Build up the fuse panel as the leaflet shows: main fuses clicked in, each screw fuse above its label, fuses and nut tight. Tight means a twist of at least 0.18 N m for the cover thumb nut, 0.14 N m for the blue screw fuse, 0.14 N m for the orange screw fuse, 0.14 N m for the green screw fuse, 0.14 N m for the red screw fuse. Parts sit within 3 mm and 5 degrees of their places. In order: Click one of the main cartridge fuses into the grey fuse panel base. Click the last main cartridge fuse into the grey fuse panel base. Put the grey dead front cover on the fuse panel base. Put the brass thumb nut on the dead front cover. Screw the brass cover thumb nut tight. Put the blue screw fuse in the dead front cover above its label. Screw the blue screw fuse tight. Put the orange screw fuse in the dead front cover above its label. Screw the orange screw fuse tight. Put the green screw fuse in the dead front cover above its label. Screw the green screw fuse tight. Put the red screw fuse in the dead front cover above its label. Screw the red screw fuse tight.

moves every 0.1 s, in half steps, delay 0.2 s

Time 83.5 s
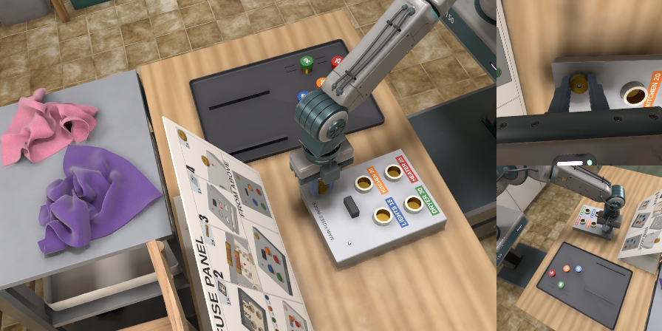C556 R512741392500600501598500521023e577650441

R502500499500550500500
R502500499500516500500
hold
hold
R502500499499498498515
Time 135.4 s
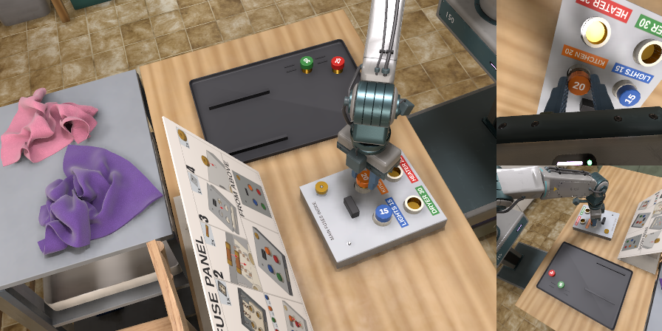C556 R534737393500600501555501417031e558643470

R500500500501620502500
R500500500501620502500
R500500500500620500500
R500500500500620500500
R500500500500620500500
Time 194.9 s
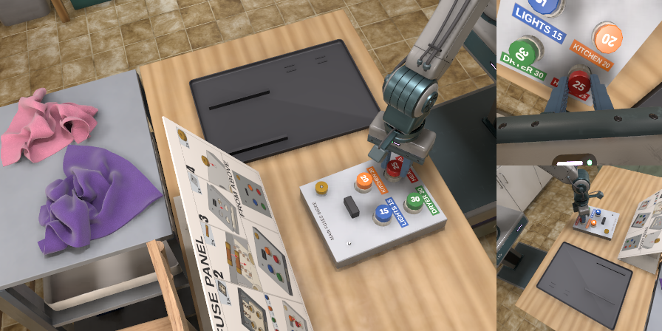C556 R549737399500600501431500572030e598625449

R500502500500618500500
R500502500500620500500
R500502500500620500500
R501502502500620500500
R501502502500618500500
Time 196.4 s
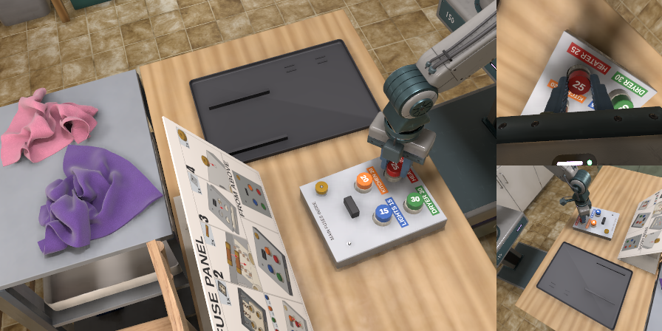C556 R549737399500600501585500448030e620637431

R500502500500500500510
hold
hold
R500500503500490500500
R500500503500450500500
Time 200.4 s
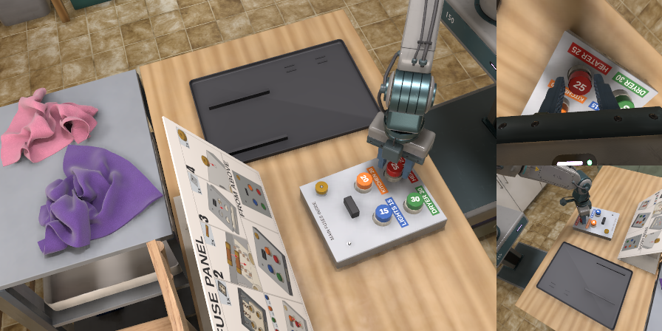C556 R549738399500600501585500448040e572629468

hold
hold
R500500500500510500500
R500500500500550500500
R500500500500594500500e531486478
R500500500500616500500
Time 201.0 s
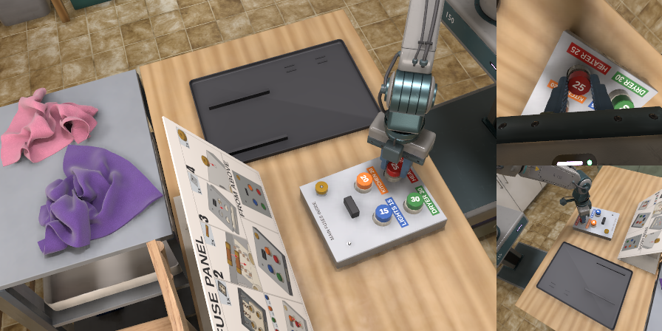C556 R549738399500600501581500442030e573628467

R500500500500618500500
R500500500500618500500
R500500500500620500500
R500500500500620500500
R500500500500620500500
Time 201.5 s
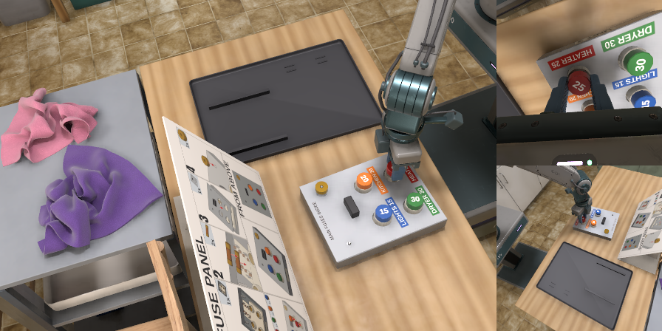C556 R549738399500600501487501401030e582626461

R500500500500620500500
R500500500500618500500e537498473
R500500500500618500500
R500500500501620502500
R500500500500620500500
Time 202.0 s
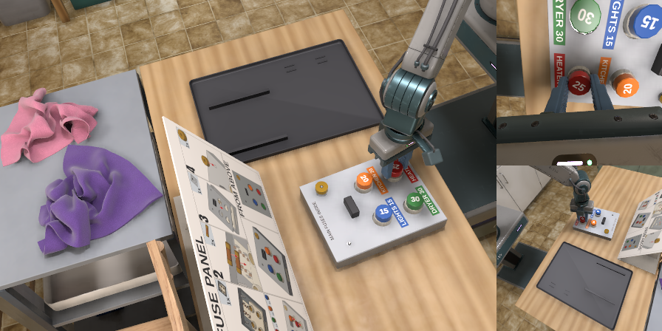C556 R549738399500600501405501468030e591625454

R500500500500618500500
R500500500501618502500
R500500500500620500500
R500500500500620500500
R500500500501618502500e536510472
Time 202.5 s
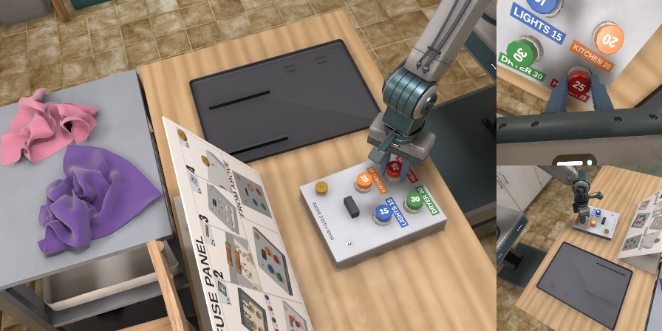C556 R549739399500600501430499572030e599626448

R500500500500618500500
R500500500500620500500
R500502500500620500500
R500502500500618500500e536520472
R500502500500618500500
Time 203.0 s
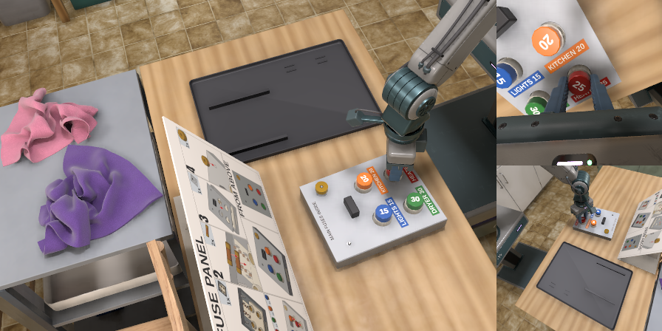C556 R549739399500600501535499594030e607629441

R501502502501620502500
R500502503500620500500
R500502503500620500500
R500502503502620499500
R501502502502612499500
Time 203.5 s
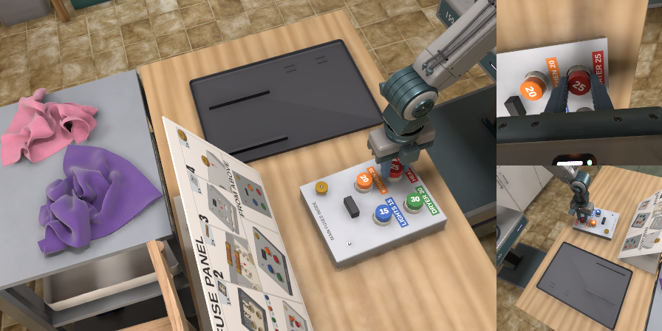C556 R549739399500600500600500510030e616634434

R501502502500582500500e524524479
R501502502500550500500
R500502500500524500500
hold
hold
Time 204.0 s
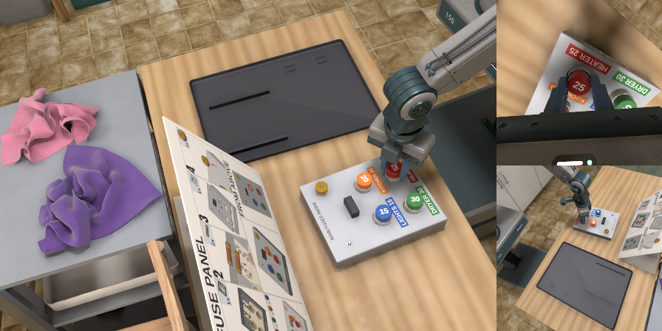C556 R549739399500600501580500440031e621639430

R500502500500502500514
R500502500500502500511
hold
hold
R498496501
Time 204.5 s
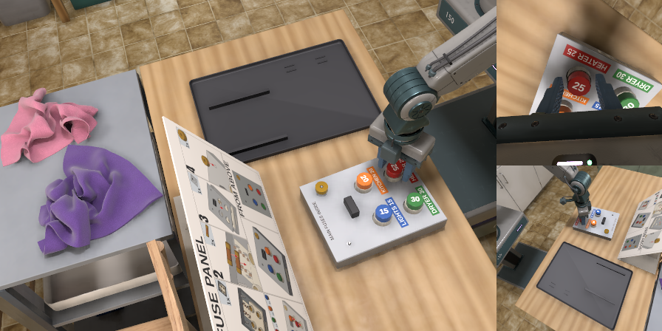C556 R549739399500600501578500438042e621639430

R498484501
R501466502500498500500
R504450505500492500500
R506438508500482500518
R511430517500472500500
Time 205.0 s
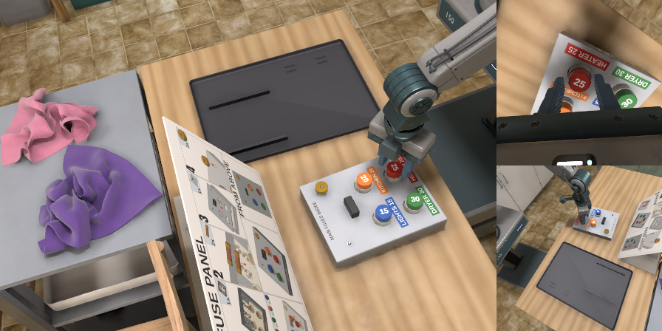C556 R549734399500600501579500439042e622636432

R517426525500466500500
R522428528500464500500
R523436530500468500500
R521450530500476500500
R518466526500484500500
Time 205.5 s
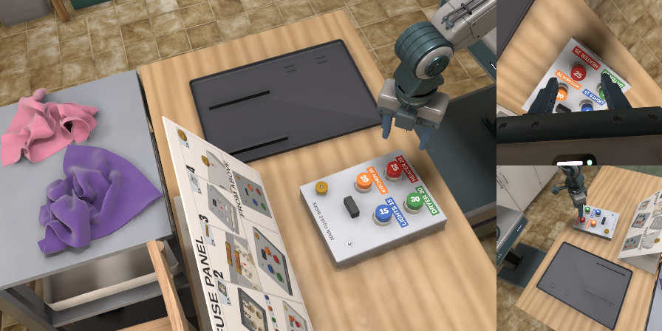C556 R553715405500600500593500463060e626622445

R512484516502490499500
hold
hold
hold
hold
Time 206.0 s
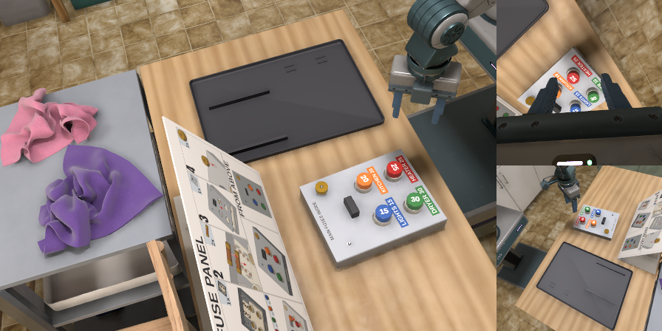C556 R557709409500600500596500474060e628618450

hold
hold
hold
hold
hold
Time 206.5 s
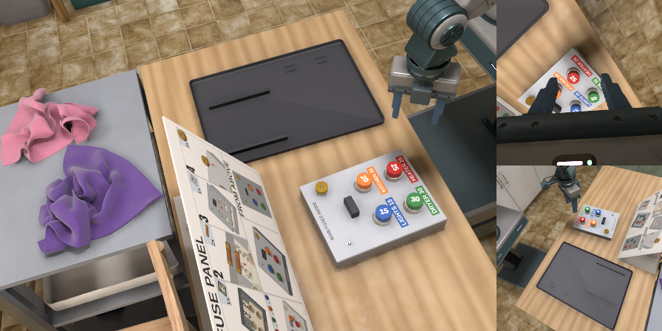C556 R557709409500600500596500474060e628618450

hold
hold
hold
hold
hold
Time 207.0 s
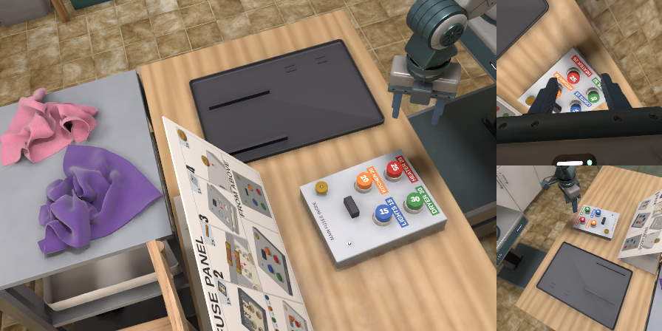C556 R556709409500600500596500474060e628618450

done
